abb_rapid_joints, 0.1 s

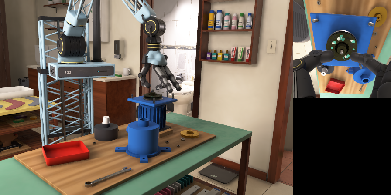R joints -6 30 19 110 -14 42 15, 634 220 1025, 0 0 -100, 95 30 0, 37, tips 0 -31 158, 30 125 157, 0 29 160, -30 125 157. Torso joints 564. Base. Camera 1687 -441 1240, -84 50 -21, 51 86 2
MoveAbsJ [-5.8,30.2,19.0,109.9,-13.7,42.2,15.1], vmax, fine, tool0;
g_MoveTo 36.6;
Set_thumb [0.0,-31.2,158.1];
Set_index [30.3,124.9,156.9];
Set_middle [0.0,28.8,160.3];
Set_ring [-30.3,124.6,157.1];
Set_torso [564.1];
Set_base [0.0,0.0,0.0];

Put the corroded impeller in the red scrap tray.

MoveAbsJ [-6.5,31.6,18.2,110.2,-14.5,40.4,15.8], vmax, fine, tool0;
g_MoveTo 37.1;
Set_thumb [0.0,-31.0,158.1];
Set_index [30.3,124.8,156.9];
Set_middle [0.0,28.8,160.7];
Set_ring [-30.3,124.1,157.2];
